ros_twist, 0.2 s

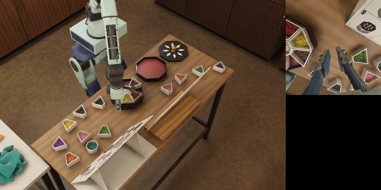R 447 -276 121, -1 1 -100, 70 -71 -1, 20. Base. Camera 1196 -950 1479, -41 47 -78, 75 66 1

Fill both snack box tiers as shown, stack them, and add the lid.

twist: {linear: {x: 0.044, y: -0.277, z: -0.014}, angular: {x: 0.01, y: -0.03, z: -0.03}}
gripper: {position: 0.020}
cmd_vel: {linear: {x: 0.000, y: 0.000}, angular: {z: 0.00}}
